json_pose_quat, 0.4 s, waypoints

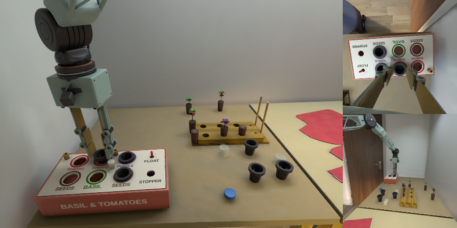R 834 -568 119, -1 0 -100, 99 -17 -1, 48. Base. Camera 606 -108 487, 1 -88 -48, -100 1 -4
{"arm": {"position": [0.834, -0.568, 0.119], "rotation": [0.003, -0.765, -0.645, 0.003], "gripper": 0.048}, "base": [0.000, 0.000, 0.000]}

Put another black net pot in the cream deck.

{"arm": {"position": [0.834, -0.568, 0.102], "rotation": [-0.001, -0.765, -0.645, 0.003], "gripper": 0.044}}
